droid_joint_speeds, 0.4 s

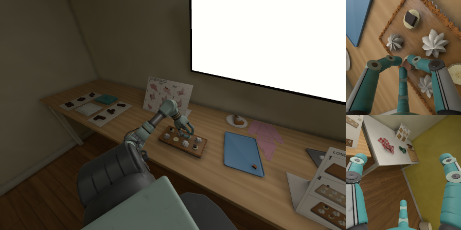R joints 141 -11 51 139 44 132 87, 259 -469 581, 84 -45 -29, -32 -86 40, 142, tips 0 -82 147, 71 41 147, -71 41 147. L joints 10 47 17 94 112 -115 47, 455 449 59, 37 -43 -82, -93 -25 -28, 16, tips 0 18 147, 10 -6 145, -16 -10 147. Torso joints 352. Base. Head 56 37. Camera 72 74 621, 44 66 -61, 83 -56 0

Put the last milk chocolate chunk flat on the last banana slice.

[0.00, 0.00, 0.00, 0.00, 0.00, 0.00, 0.00, 0.00, 0.000, 0.000, 0.000, 0.000, 0.000, 0.000, 0.000, 0.000, 0.000, 0.20, 0.13, -0.19, 0.14, 0.16, -0.04, 0.29, 0.78, 0.000, 0.013, 0.000, 0.020, -0.012, 0.002, -0.008, -0.004, -0.002, 0.000, 0.000, 0.000, 0.000, 0.00, 0.00]
